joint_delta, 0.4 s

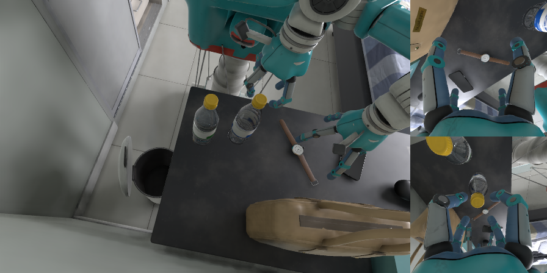R joints 123 26 -70 73 113 -102 -44, 437 28 999, 1 0 -100, -52 86 -1, 55, tips 0 -34 123, 35 0 123, 0 34 123, -35 0 123. L joints 100 58 -65 92 -76 103 -32, 500 215 929, -1 0 -100, 0 -100 0, 126, tips 0 73 123, 73 0 123, 0 -73 123, -73 0 123. Torso joints 262. Camera 732 -90 1348, -41 3 -91, -18 98 11

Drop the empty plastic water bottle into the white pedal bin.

R491501499510494508503501t500500500i500500500m500500500r500500500 L500500500499500500500500
